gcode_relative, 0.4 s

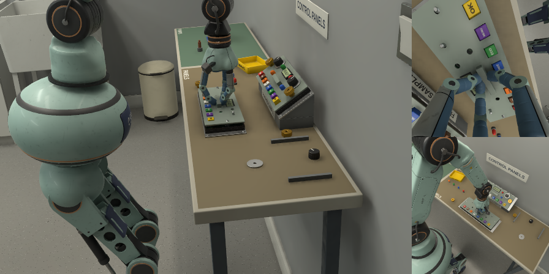R 341 -95 41, -3 -1 -100, -54 84 0, 5, tips 0 -5 146, 15 12 146, -6 3 145. Base. Camera 231 -1361 542, 4 90 -43, 99 -8 -7

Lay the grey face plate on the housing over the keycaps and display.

G91 G1 X-0.1 Y0.0 Z-6.8 A0.0 B0.0 C0.0 S14.9
